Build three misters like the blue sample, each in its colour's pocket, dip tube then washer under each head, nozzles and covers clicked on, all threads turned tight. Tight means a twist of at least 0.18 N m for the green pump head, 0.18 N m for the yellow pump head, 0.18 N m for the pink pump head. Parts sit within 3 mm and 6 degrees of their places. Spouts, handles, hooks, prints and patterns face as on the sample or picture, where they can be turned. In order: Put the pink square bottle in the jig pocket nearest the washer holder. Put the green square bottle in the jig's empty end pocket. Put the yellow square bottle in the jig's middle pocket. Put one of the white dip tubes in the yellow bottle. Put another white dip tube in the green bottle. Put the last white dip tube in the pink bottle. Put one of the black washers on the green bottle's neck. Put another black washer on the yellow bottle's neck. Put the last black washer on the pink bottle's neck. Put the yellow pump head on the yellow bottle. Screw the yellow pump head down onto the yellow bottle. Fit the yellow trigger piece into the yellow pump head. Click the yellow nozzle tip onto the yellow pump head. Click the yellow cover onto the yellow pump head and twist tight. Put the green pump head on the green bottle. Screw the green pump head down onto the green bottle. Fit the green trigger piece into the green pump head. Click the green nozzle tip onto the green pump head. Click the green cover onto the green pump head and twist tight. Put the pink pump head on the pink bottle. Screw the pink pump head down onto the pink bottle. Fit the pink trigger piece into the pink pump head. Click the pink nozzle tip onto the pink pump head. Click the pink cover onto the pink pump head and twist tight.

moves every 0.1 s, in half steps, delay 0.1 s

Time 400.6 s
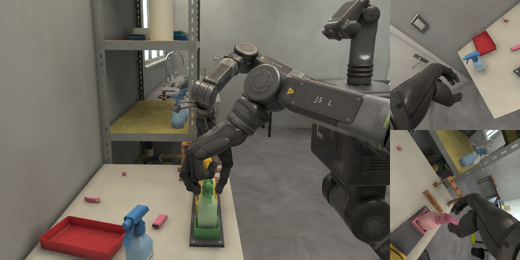C515 R511586541525597507479498598030t515524624i523569625m507569625r490541562l479539556e548513572 L507567397500600500600500498027t515474625i524432626m506432625r490459566l479461559e588531343

Rr500500502
Rr500500502l500500502
Ri500500501r500500502
R504498502r500500502l501500502
Rr500500502
Rl500500501
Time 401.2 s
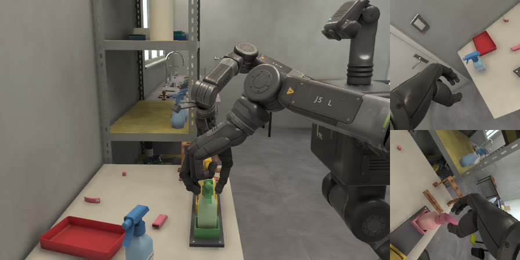C515 R511586541525597507479498598030t515524624i523570626m507569625r490541565l479539559e548513572 L507567397500600500600500498027t515474625i524432626m506432625r490459566l479461559e588531343

Rr500499501
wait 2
Rt500498500i501502500
Rt499491502i499511502m499493496
Rt500479502i496523501m498479478
Rt500471500i495529499m499478463
Rt500474497i494523496m502485460
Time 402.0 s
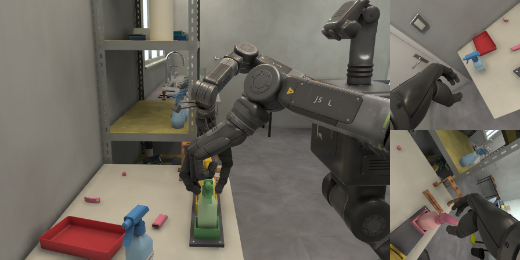C515 R511586541525597507479498598046t515509626i521588627m504552609r490540566l478539560e548513573 L507567397500600500600500498027t515474625i524432626m506432625r490459566l479461559e588531343

Rt500484497i495512497m501494477
Rm500499489
Rm500500495
hold
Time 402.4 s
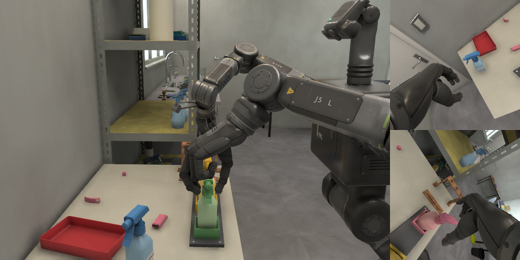C515 R511586541525597507479498598071t515488623i515605624m506543577r490540566l478539560e548513573 L507567397500600500600500498027t515474625i524432626m506432625r490459566l479461559e588531343

hold
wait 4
R498500500500498500500t500503501i500497501
R480502489500482498500t500510502i500488502
R457506471502462496500t500516501i500484501
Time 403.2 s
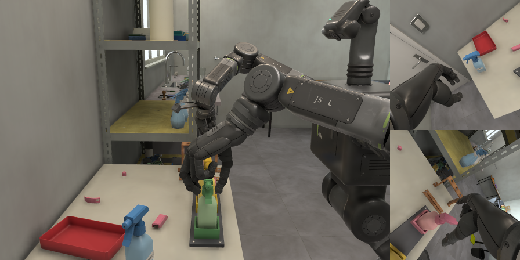C515 R510586541525596508475498597065t515492624i515600625m506543575r490540566l478539560e547513572 L507567397500600500600500498027t515474625i524432626m506432625r490459566l479461559e588531343

R435512456504434494500i500487500
R425520448504412492500t500509500i500489500e477504459
R427532448506396492500t500510500i500488500e483508472
R435544452508392492500t500513500i500488500e488514488
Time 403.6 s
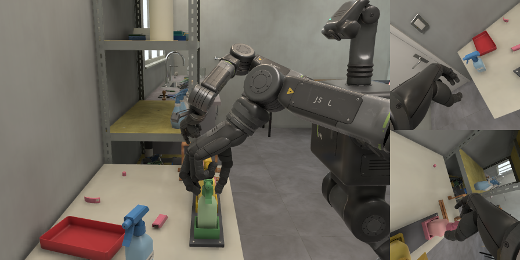C515 R496590531522594525428498569040t515508625i515582625m506543575r490540566l478539560e543515564 L506567397500600500600500498027t515474625i524432626m506432625r490459566l479461559e588531343

R443558457510392494500i500490500e490524502
R447564461510396498500t500509500i500495500
R453562465508416500500t500499500e488550516
R461550471504440500500t501505499i501492499m500500498r500500499l501501499e488552514
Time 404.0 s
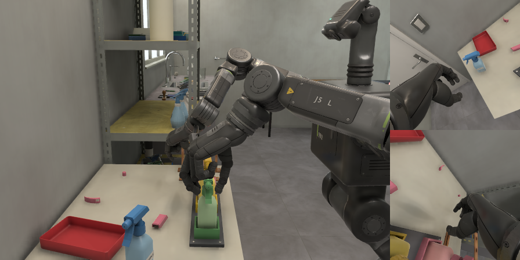C515 R485601524505592539401499515025t515519625i515573625m506543574r490540566l478539560e541519564 L507567397500600500600500498027t515474625i524432626m506432625r490459566l479461559e588531344

R476530485502468500500t500503500i499498500m501500500r499500500l501500500
R492510496t500505499i500496499r499500500
R502500502498498502500t499501500i499503500m500500501r500500501
R504498502
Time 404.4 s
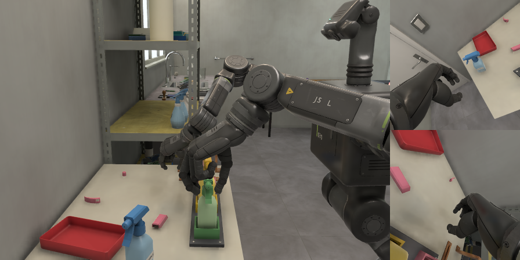C515 R480606521497591541400499494019t515522624i515569625m507543574r490540566l479539560e539525566 L506567397500600500600500498027t515474625i524432626m506432625r490459566l479461559e588531343

hold
B503499500
B513495500
B526491500
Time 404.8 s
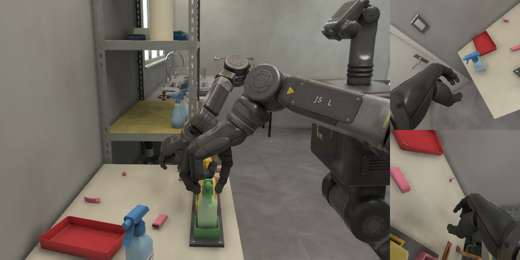C515 R479605521496591541400499494021t515522624i515572625m506543574r490540566l479539560e538525567 L506567398499600500600501498027t515474625i524432626m506432625r490459566l479461559e586531344

B540486499
B549483499
B555481499
B556481500
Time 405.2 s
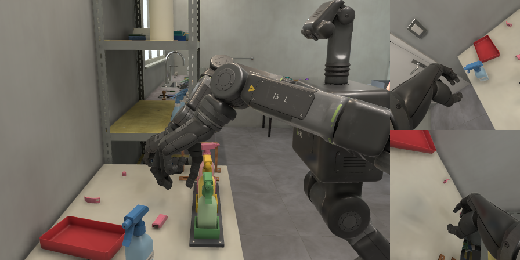C515 R463606528497591541400499495021t515522624i515572625m506543574r490540566l479539560e525526572 L489567404500600500600500498027t515474625i524432626m506432625r490459566l479461559e573531349

B553481499
B547483499
B535488499
B523492500
